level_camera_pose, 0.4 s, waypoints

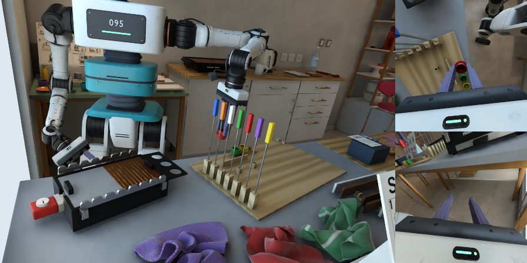R -310 565 828, 84 39 -39, -54 43 -73, 50. L 135 353 884, -7 100 2, -45 -5 89, 34. Base. Camera 1241, 4 38 92, 99 -11 0
R423641457584539461446543427050 L534588471493600502455495589034 B500500500

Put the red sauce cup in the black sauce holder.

L516573464486599507482491598030
